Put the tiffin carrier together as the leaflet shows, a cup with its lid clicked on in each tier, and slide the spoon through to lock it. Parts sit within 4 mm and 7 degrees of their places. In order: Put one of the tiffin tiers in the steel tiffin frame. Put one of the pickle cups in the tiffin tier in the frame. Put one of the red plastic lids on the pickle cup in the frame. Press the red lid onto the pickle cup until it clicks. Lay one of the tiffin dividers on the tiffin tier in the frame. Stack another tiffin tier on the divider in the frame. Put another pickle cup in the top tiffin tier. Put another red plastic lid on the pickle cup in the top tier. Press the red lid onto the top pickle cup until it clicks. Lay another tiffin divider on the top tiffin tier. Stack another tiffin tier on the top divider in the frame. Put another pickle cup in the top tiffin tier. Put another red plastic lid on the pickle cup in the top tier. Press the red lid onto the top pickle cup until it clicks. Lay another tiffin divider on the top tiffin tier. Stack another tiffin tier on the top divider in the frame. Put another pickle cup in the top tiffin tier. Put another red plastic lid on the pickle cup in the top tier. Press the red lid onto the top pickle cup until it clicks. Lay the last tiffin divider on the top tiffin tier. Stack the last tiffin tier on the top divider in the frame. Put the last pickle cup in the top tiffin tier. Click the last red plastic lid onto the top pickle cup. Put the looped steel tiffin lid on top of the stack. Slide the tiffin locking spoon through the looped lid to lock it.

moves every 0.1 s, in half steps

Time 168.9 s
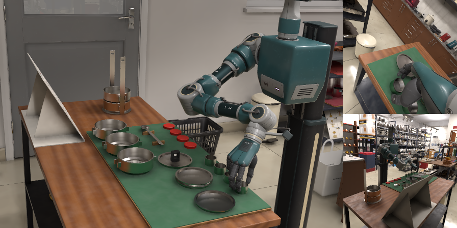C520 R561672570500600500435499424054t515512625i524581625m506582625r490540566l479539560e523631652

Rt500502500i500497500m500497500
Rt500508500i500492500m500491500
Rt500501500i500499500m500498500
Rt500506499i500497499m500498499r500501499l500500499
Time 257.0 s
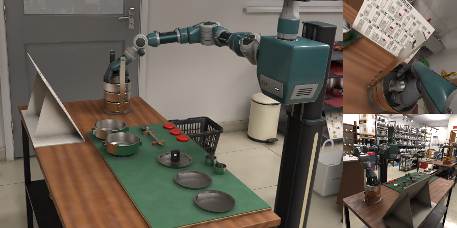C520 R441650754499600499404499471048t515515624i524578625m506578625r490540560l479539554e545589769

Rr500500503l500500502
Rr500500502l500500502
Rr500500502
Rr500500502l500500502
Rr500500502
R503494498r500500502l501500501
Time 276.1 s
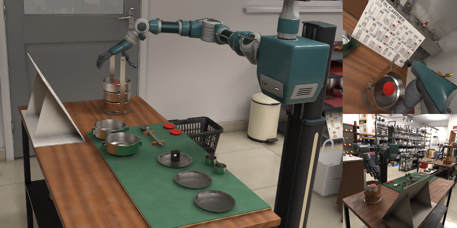C520 R441630754498600500404498471096t515464606i521630607m504630608r488631604l469625583e547586770

R502396496
R505396493
R514412476t500504505i500495505m500495505r500495504l502496505
R525436451500496500500
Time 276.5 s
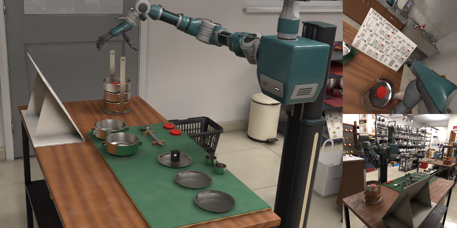C520 R442610752498600499405498470096t515465608i521629608m504629609r488630605l469624584e543588768

R536462428500492500500t500504504i500494504m500495504r500495504
R545484411500492500500t500504503i500494504m500495504r500496504l501496504
R551496401500492500500i500496503m500496503r500496504
R551500396500490500500t500503502
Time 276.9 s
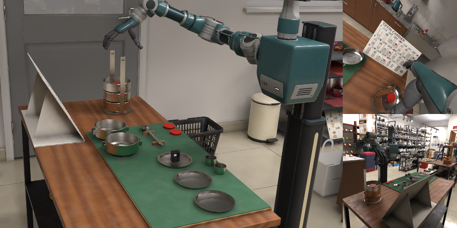C520 R451605734497600500406498465096t515470613i521621614m504622615r488623611l471618591e546586770

R550502399498490501500i500501500
R550504399497490499500t500502501i500498501m500498501
R550506399497490499500t500500499i500499500m500499500
R549510397500490500500t500501500
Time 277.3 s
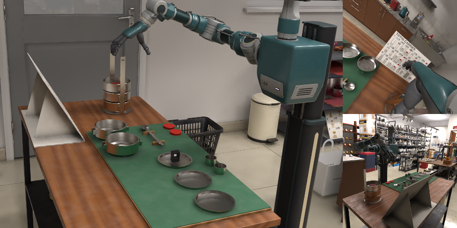C520 R461606713497600499409497458096t515473614i521620615m504620616r488622612l471618591e547586770

R550516399500490500500i500501500m500501500
R548520400500490500500t501499500
R549524402497490499500
R549526402497492499500e465526479
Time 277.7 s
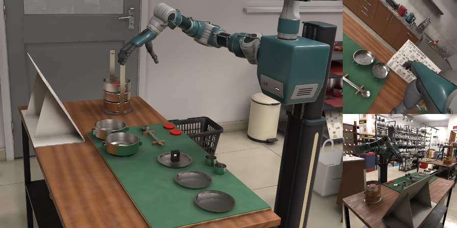C520 R471610692497600499412497452096t515473614i521621615m504621616r488622612l471618591e540591766

R549528402500492500500e459526473
R548526400500490500500
R548526400500490500500
R549526402500490500500
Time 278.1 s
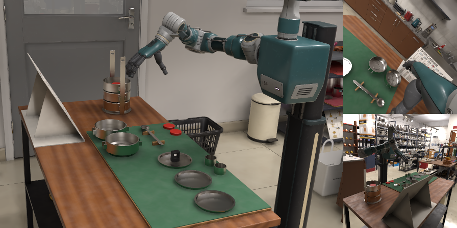C520 R481617672498600499415498447096t515472614i521621615m504621616r488622612l471618591e529598758

R549526402498490501500
R549526402498492501500
R549526402500492500500e446534427
R548526400500490500500
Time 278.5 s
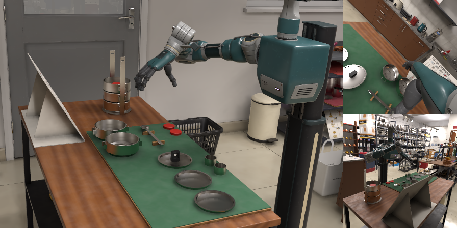C520 R491623651498600499419497441096t515472614i521621615m504621616r488622612l471618591e517607742

R549526402500490500500
R551528401499490498500
R551528401500490500500
R549526402498492501500
